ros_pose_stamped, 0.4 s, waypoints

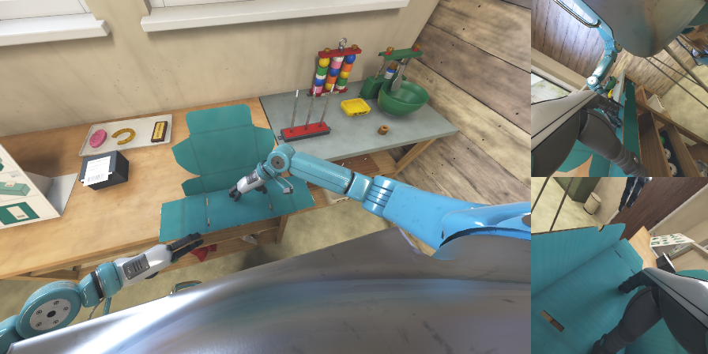R 411 -42 15, 11 2 -99, 2 100 2, 96, tips 15 -11 122, 20 100 126, 4 106 125. L 249 177 97, 33 -27 -91, -21 91 -35, 96, tips 15 13 123, 21 -106 124, 4 -106 125. Base. Head -15 57. Camera 102 -18 608, 52 -14 -84, -27 -96 0
right_pose: {position: {x: 0.4107, y: -0.0416, z: 0.0150}, orientation: {x: 0.011, y: 0.998, z: 0.010, w: 0.057}}
right_gripper: {position: 0.0960}
right_thumb: {thumb_x: 0.0151, thumb_y: -0.0110, thumb_z: 0.1224}
right_index: {index_x: 0.0205, index_y: 0.0995, index_z: 0.1262}
right_middle: {middle_x: 0.0043, middle_y: 0.1057, middle_z: 0.1253}
left_pose: {position: {x: 0.2487, y: 0.1768, z: 0.0968}, orientation: {x: -0.133, y: 0.967, z: -0.160, w: 0.147}}
left_gripper: {position: 0.0960}
left_thumb: {thumb_x: 0.0150, thumb_y: 0.0126, thumb_z: 0.1228}
left_index: {index_x: 0.0211, index_y: -0.1056, index_z: 0.1243}
left_middle: {middle_x: 0.0041, middle_y: -0.1063, middle_z: 0.1253}
base: {forward: 0.0000, left: 0.0000, turn_left: 0.000}
head: {pan: -0.270, tilt: 0.998}

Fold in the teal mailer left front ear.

right_pose: {position: {x: 0.4088, y: -0.0475, z: 0.0032}, orientation: {x: 0.010, y: 0.999, z: -0.006, w: 0.051}}
right_gripper: {position: 0.0836}
right_thumb: {thumb_x: 0.0166, thumb_y: -0.0070, thumb_z: 0.1232}
right_index: {index_x: 0.0214, index_y: 0.0956, index_z: 0.1270}
right_middle: {middle_x: 0.0046, middle_y: 0.0958, middle_z: 0.1273}
left_pose: {position: {x: 0.2386, y: 0.2207, z: 0.0629}, orientation: {x: -0.021, y: 0.991, z: -0.058, w: 0.122}}
left_thumb: {thumb_x: 0.0153, thumb_y: 0.0130, thumb_z: 0.1228}
left_middle: {middle_x: 0.0041, middle_y: -0.1065, middle_z: 0.1253}
